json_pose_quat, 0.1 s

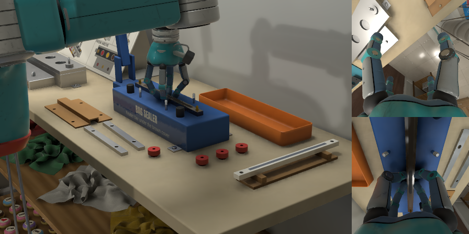R 497 -92 73, -1 1 -100, -64 76 1, 20, tips 0 -16 122, 18 0 122, 0 17 122, -17 0 122. L 339 336 191, 0 0 -100, 0 -100 0, 126, tips 0 73 123, 73 0 123, 0 -73 123, -73 0 123. Camera -275 -1090 495, 58 73 -35, 78 -63 -2
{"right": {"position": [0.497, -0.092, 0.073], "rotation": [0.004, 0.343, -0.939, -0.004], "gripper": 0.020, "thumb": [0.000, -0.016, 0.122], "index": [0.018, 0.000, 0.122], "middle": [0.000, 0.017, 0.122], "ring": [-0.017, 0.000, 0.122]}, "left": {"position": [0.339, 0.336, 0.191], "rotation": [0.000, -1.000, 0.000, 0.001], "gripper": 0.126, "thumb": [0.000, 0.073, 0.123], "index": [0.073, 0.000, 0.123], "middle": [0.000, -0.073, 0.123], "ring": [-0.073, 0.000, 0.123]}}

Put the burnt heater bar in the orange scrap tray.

{"right": {"position": [0.498, -0.092, 0.086], "rotation": [0.004, 0.343, -0.939, -0.005], "gripper": 0.005, "thumb": [0.000, -0.001, 0.114], "index": [-0.005, 0.000, 0.110], "middle": [0.000, -0.005, 0.109], "ring": [0.005, 0.000, 0.110]}, "left": {"position": [0.339, 0.337, 0.191]}}
